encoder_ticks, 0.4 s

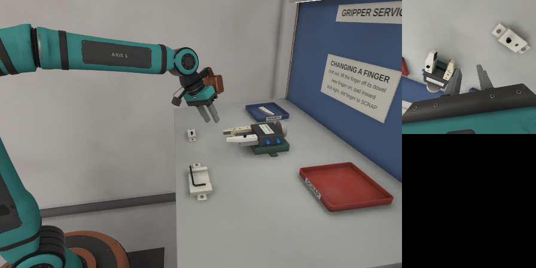R joints -1 -3 106 -10 56 -15, 706 -24 954, 37 -14 -92, -30 92 -26, 36. Base. Camera 330 -656 1291, 41 78 -47, 87 -49 -6
2039,2016,3250,1932,2684,1872,36,0,0,2048

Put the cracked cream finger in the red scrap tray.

2072,2010,3285,1821,2493,2338,36,0,0,2048
